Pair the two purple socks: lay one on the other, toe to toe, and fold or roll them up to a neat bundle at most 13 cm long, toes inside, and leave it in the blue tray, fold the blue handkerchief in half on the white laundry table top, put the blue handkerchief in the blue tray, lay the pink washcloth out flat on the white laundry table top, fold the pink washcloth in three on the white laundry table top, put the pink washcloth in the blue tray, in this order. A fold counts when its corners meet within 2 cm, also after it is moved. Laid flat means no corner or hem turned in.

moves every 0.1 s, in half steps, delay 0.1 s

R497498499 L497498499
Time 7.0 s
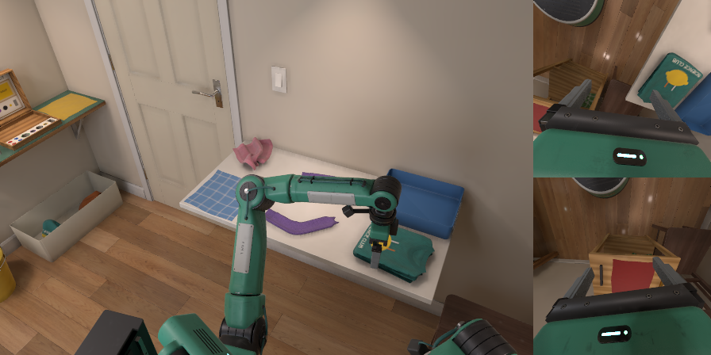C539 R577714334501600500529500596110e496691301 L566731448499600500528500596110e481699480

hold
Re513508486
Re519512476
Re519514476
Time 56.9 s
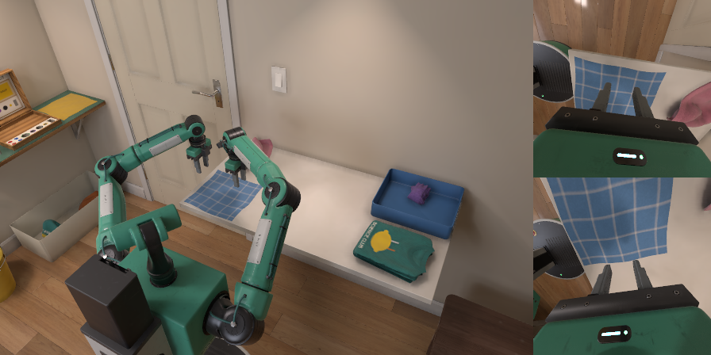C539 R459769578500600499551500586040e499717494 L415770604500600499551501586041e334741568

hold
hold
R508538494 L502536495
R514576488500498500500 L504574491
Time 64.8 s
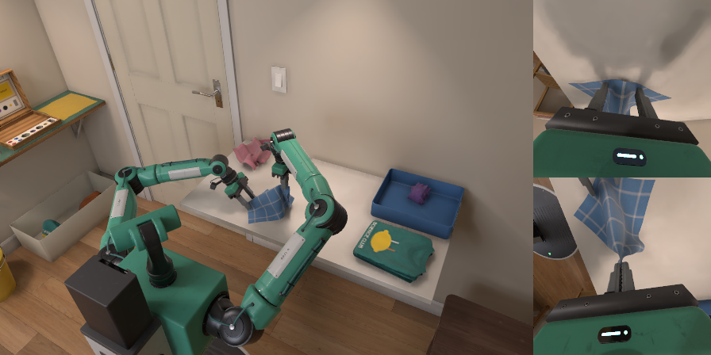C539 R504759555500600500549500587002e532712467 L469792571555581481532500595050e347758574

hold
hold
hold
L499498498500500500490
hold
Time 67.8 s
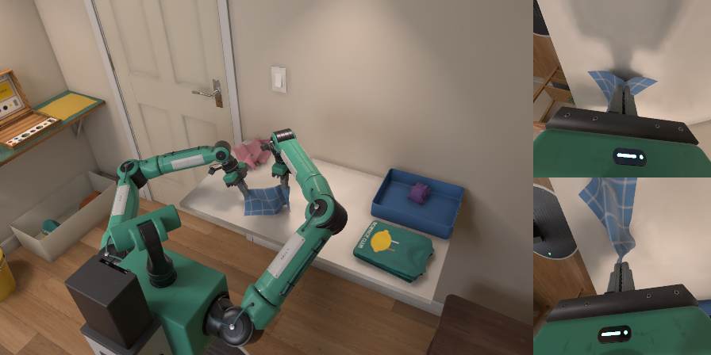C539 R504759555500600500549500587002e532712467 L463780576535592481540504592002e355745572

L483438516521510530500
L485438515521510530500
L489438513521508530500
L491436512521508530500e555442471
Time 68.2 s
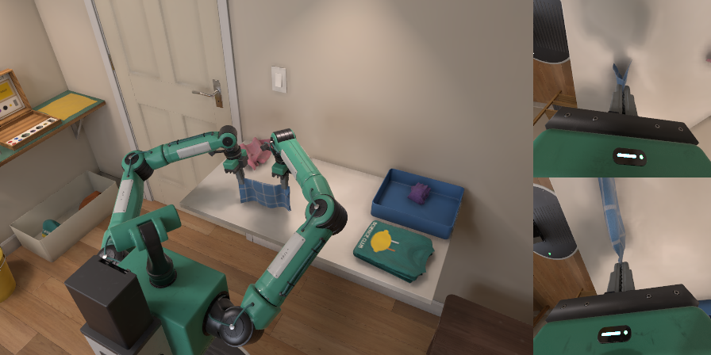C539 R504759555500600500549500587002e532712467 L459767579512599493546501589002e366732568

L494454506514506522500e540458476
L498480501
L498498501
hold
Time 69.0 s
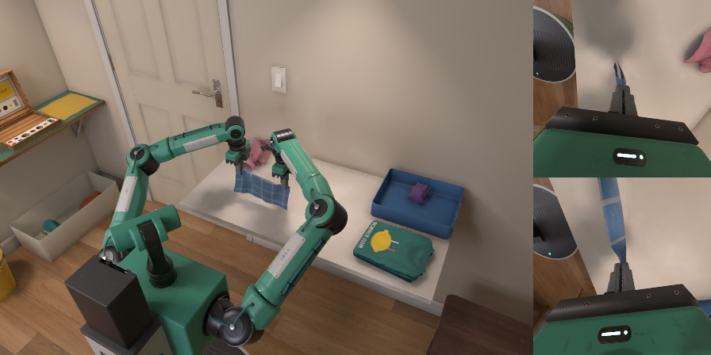C539 R504759555500600500549500587002e532712467 L459759581500600500549500587002e370727565

hold
hold
hold
hold
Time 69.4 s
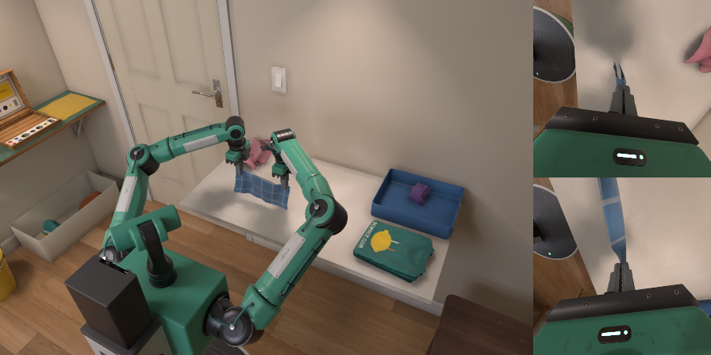C539 R504759555500600500549500587002e532712467 L459759581500600500549500587002e370727565

R495520496 L495520491
R493542490 L491542482
R487548480 L484548475
R480540467 L478540464
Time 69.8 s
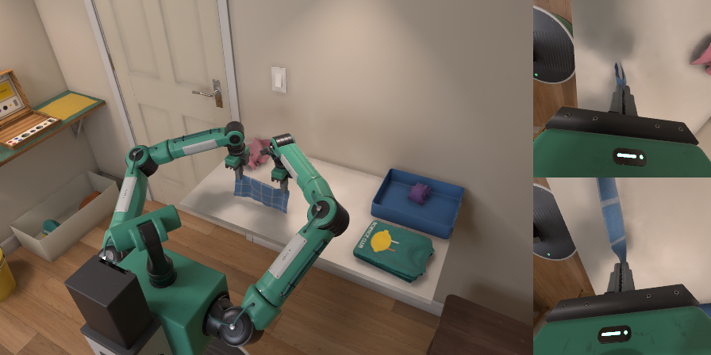C539 R503766554500600500549500587002e534714466 L457767578499600500548500587002e367730567

R473536453 L472536452e468512508
R471536445 L469538446e467510506
R470542444 L468542445e467514506
R470548444e517502477 L467548443e470518507
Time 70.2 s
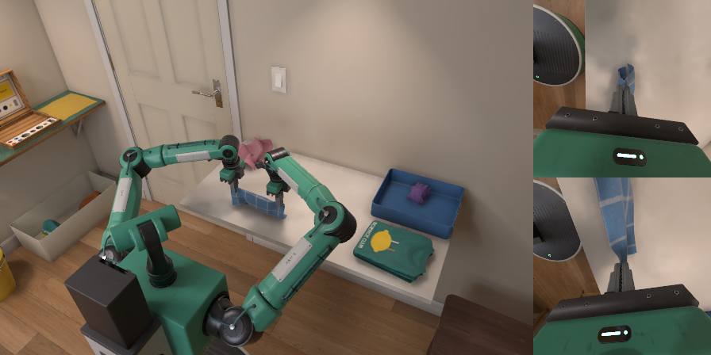C539 R497775543500600500549500587002e539715460 L451775567500600501548500588002e360732568

R471548445502500499500 L469548446503500496500
R472546447507500496500 L470548448506500494500
R474546451514500492500 L471546454512502493500
R476544456518500491508 L474542460516502491510
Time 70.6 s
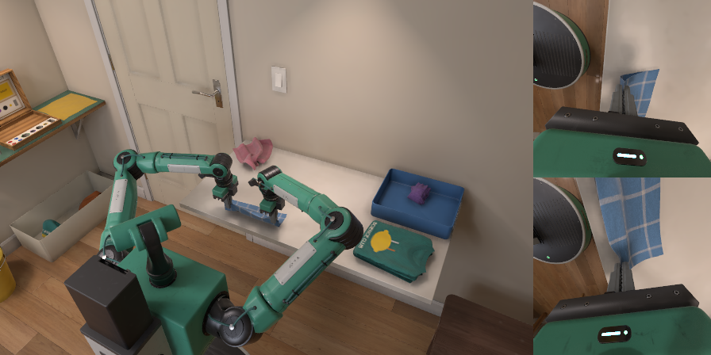C539 R491785532503600506548493587002e542715454 L445786556503600506548493587002e353736569

R482532467514500492500 L479532466513500491508
R487518475509500495515 L486520474508500494516
R491506482 L491508482505500497500e494492497
R494500485502500499510 L492498486502500499526e496494497
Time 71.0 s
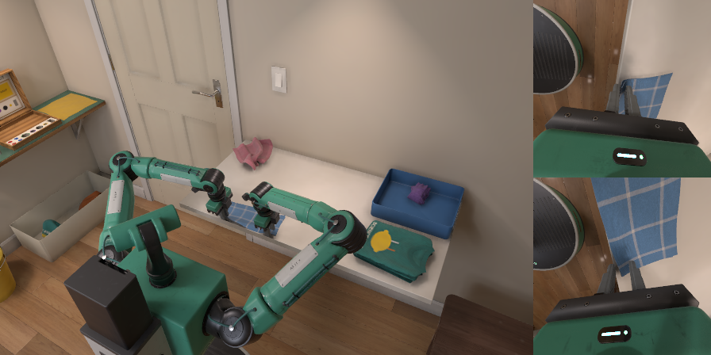C539 R488790526507599514548485586025e543714451 L441791550508599514548484586026e349736569

R492492486505500497500 L492490486504500498500e496494497
R491486484511500494500 L491486484509500495500
R490476481519500490500e489472474 L490476481519500490500
R490470478525500484507 L493468479527500483506
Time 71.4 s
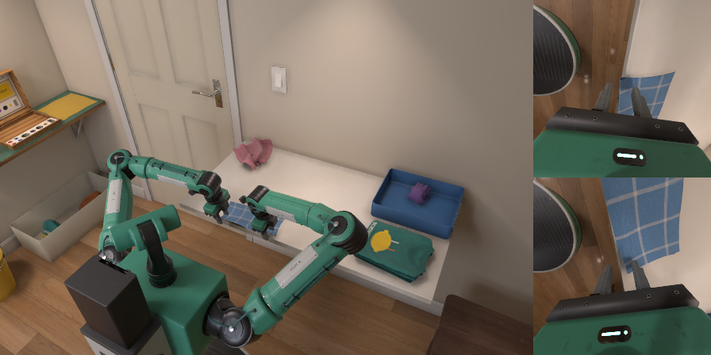C539 R487788523512597522547475585036e542710447 L440789547511597521547476585036e347733568

R495468482531500481500 L499468480531500481500
R505474488532500483507 L506474486531500481507
R513480491532500483500 L511478492532502483500
R514480492529500482500 L511480492530502484500
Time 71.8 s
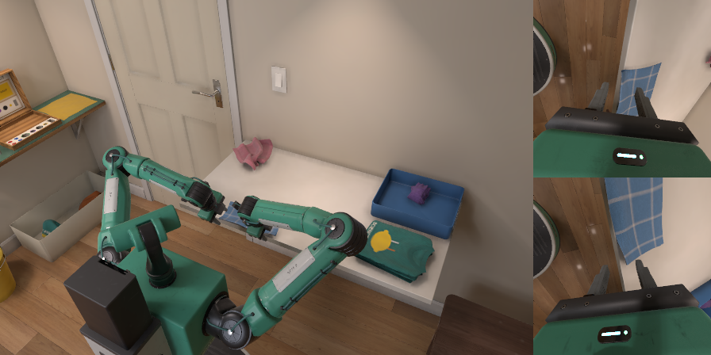C539 R487782520524587543542451576049e540705439 L441783545524587543542450576049e348727566

R507486496518500488500e492486486 L508486494517500489500
R501494497 Le503490496
hold
hold
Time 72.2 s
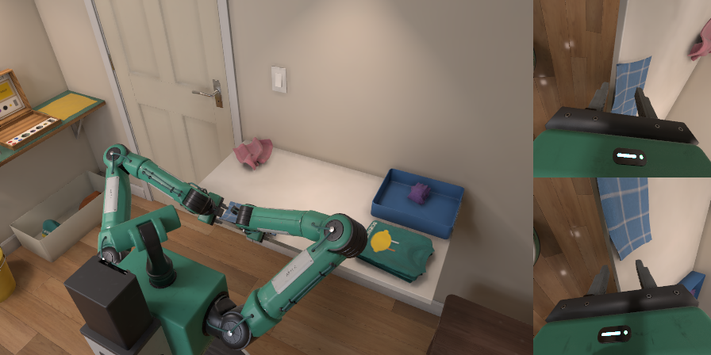C539 R488781520528582550540442571049e539702437 L442781544528582550539443572049e349725565

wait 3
R501498497 L499500498
hold
L499500498503500501500
hold
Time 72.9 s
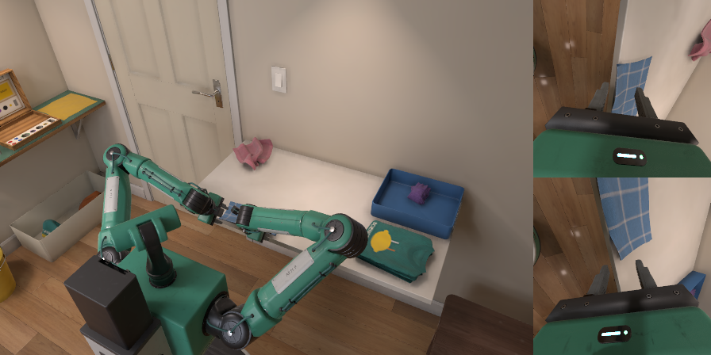C539 R488781520528582550540443572049e539703437 L442781544528582550540443572049e349725565

L499498498500500500500
R498520510500500500497 L497518506500500500497
R496556531 L493554524500500500500
R498570538 L493570529
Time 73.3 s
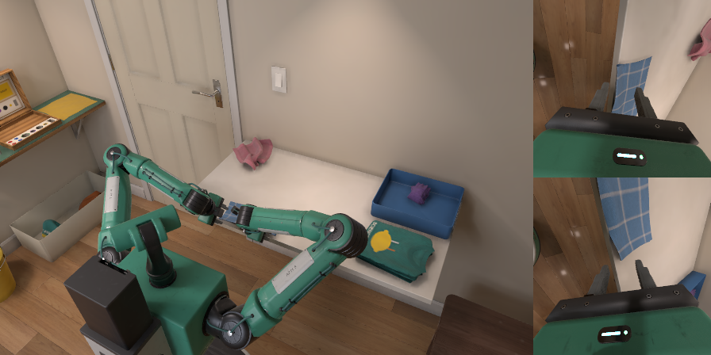C539 R488784521528582550540443572046e539705442 L442784545527582551540442571046e349728566

R499556523e497520545 L495556516
R499534503e497512524 L498534501
R498524496e502510517 L497522495
R498516496 L497518495
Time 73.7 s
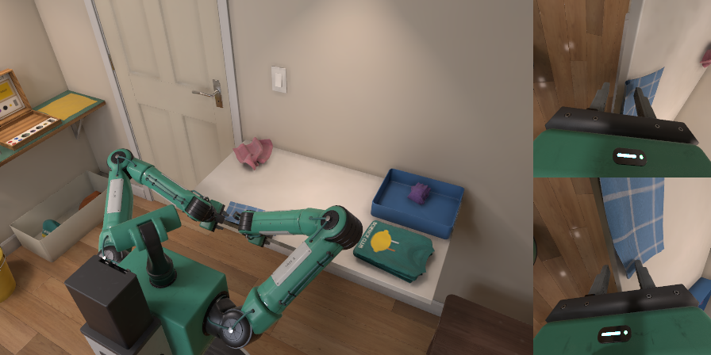C539 R488795526528582550540443572046e539708450 L441796548527582551540442571046e349734568

R497508495
R496502493500500500490 L498504496498500501490
R494500489 L497502495
R492500486496500502485 L495502491496500502487
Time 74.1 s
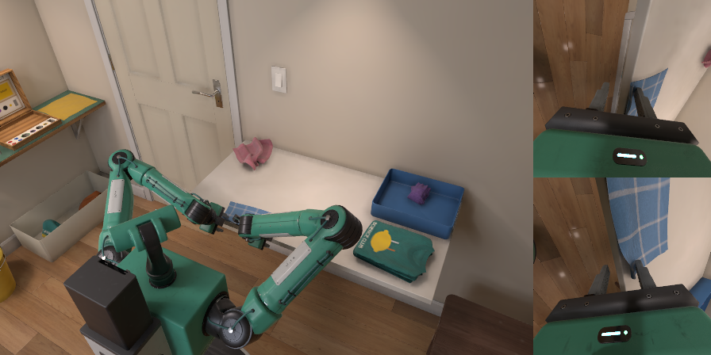C539 R488796525529581551539441571039e539707450 L441796548528581551539441571039e349734569

R492500486496500502500 L495502491
R493502488496500502491 L497504495496500502490
R497500495 L499502498
R501502497496500502491 L498504501496500502491
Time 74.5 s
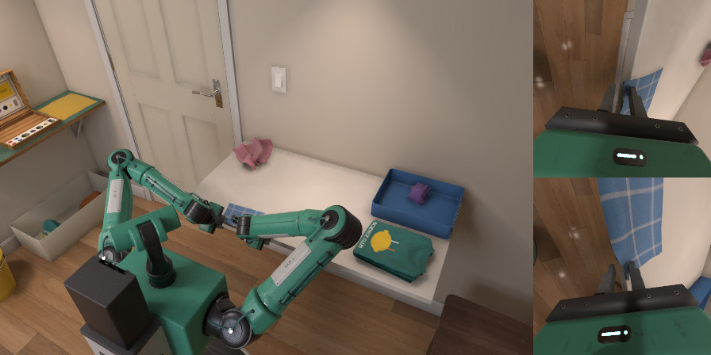C539 R486795523528581551540442571024e538707449 L440795547528581552539441571024e349733568

R503500501 L499500503
R503502501496500502493 L503498505496500502494
R503498501 L504496507
R503498501498500501496 L503494505498500501497
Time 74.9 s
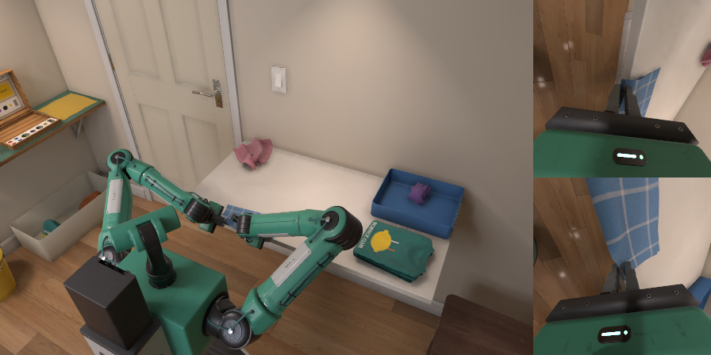C539 R487794524528581551540442571011e539707448 L440795548528582550540442571010e348733568

R503494501 L503492505500500500500
R501494502 L503490505
R501492502 L502490504
R502490504 L503492501500500500495
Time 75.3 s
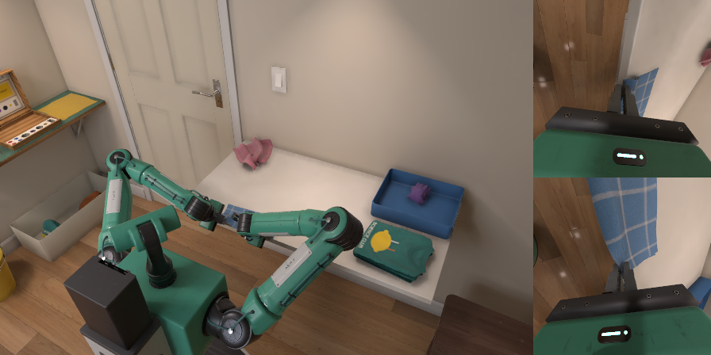C539 R487793524528582550540443572007e539707447 L441793549528582550540443572005e348733568

L502492499
R501484502500500500495 L503484501
R502466508e495488487 L506468506e495482491
R502464508e495486487 L506464506
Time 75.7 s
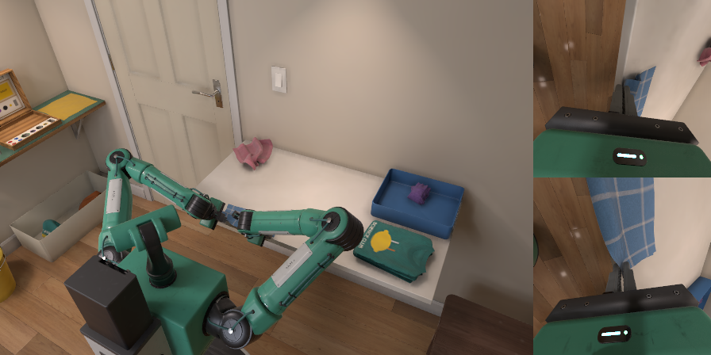C539 R488790526528582550540443572002e538705446 L441791549528582550540443572002e347731567

R500480504
L501494502
hold
hold
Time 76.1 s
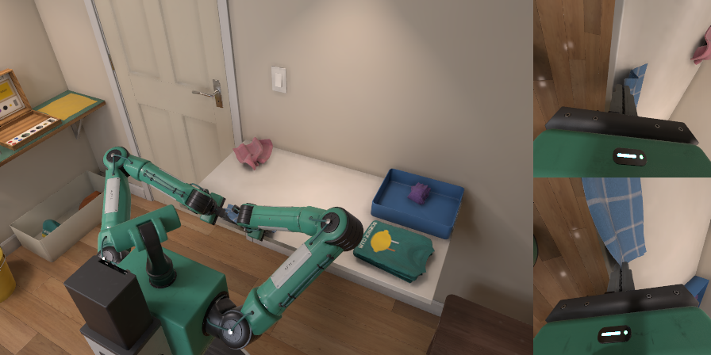C539 R488786527528582550540443572002e538704445 L442787550528582550540443572002e347729566

hold
hold
R509472513488500507500 L510472515488498507500
R519442531475500513500 L520444533476498515500
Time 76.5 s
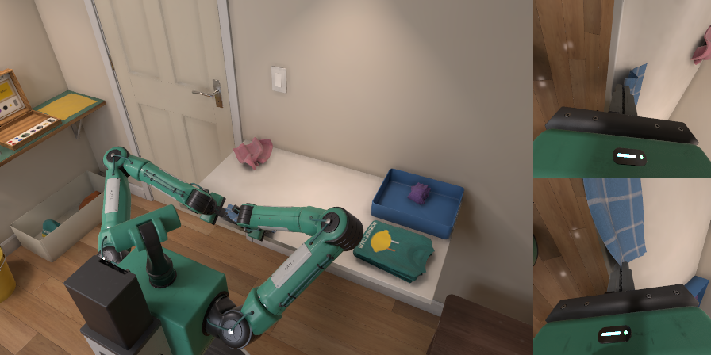C539 R489784528527584547541446574002e538704444 L443785552526584547541446574002e347729566

R524430540469500519500 L524430540471500518500
R524432537469500519500 L524432537471500518500
R529432528471500518500 L529434530471500518500
R535436518472500515500 L536438517473500517500
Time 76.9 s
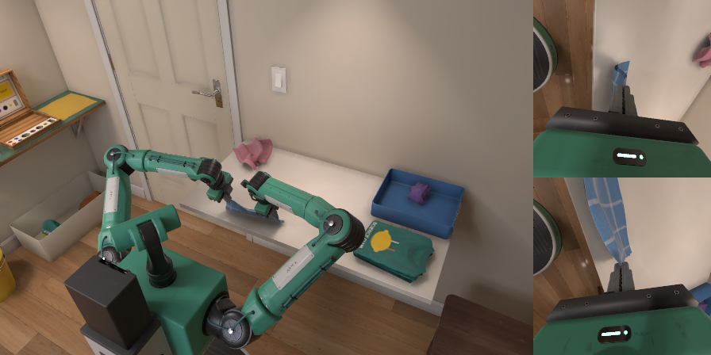C539 R494770536514595526547470583002e540707446 L448770560514595526547470583002e351726565

R547444500479500511500e504506500 L550444500479498511500
R559450484486500508500e512506480 L560450486486500508500
R571454467489502506500e521510464 L572454468492500506500
R575456458489502506500e525512457 L578458460492500506500
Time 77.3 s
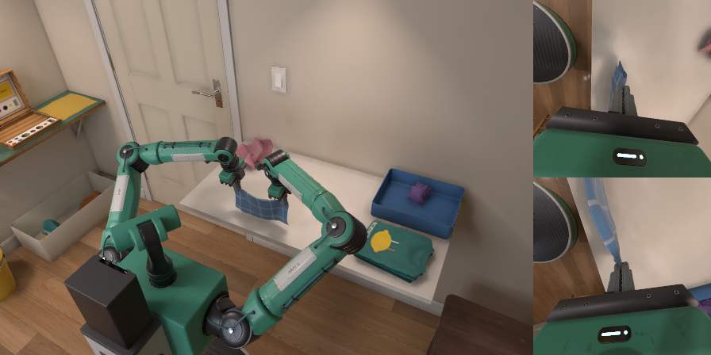C539 R507759533507599514549485586002e542708442 L461759558507599513548485586002e368721563

R579460453491502505500e525514457 L581462456491502505500
R579460453491502505500e521514459 L581462456491502505500
R577460454489500506500e519514463 L581460456491500505500
R577460454488500504500e515512469 L583460456491500505500
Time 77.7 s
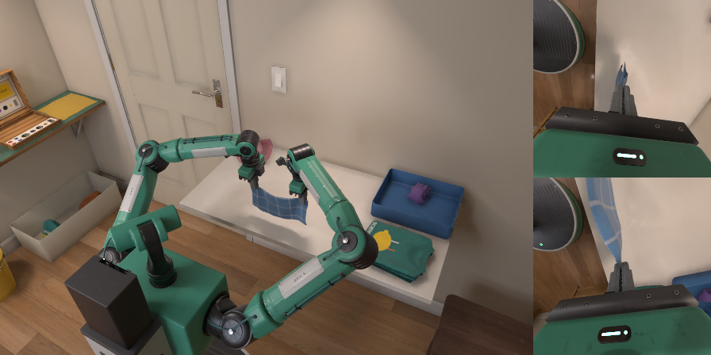C539 R524750523503600507550493587002e547711432 L479751549503600506550493587002e389717555

R577460454490502503500e513510473 L581462456491500505500
R572462457490502503500e510510476 L575464458491502505500
R544476472e505506488 L545476474
R512490489
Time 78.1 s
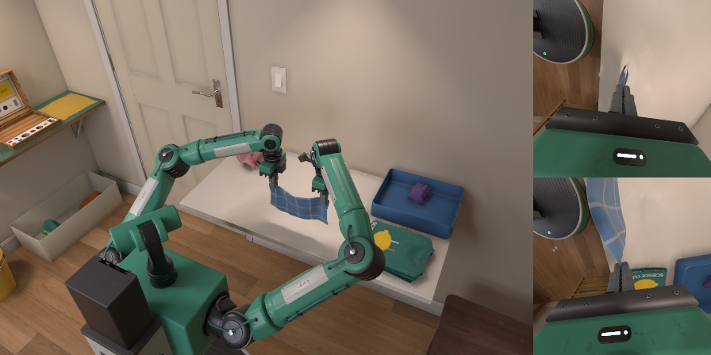C539 R539744515500600501550500586002e550713427 L494744541499600500551500586002e404716546

hold
R494496501500500500500
hold
hold
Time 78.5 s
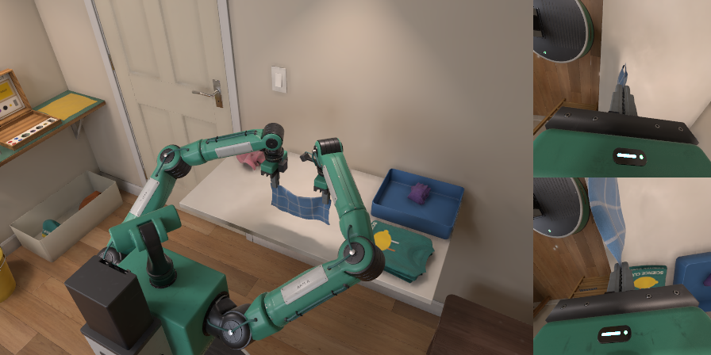C539 R539743515500600500550500586002e550713426 L495744541500600500551500586002e406715545

hold
hold
L497498499
hold
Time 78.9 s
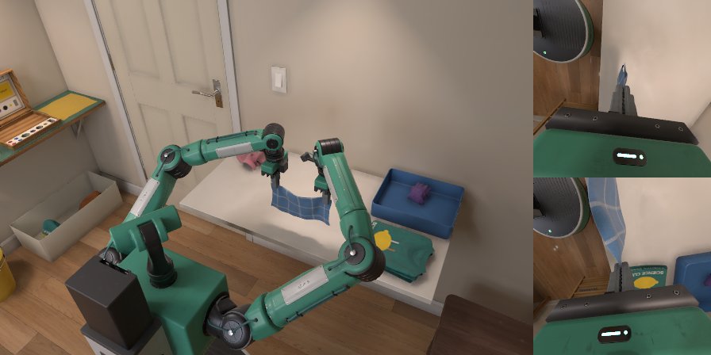C539 R539743515500600500550500586002e550713426 L495744541500600500551500586002e406715545

B502497500
B506491500
R500500500 B511483500
B516475500
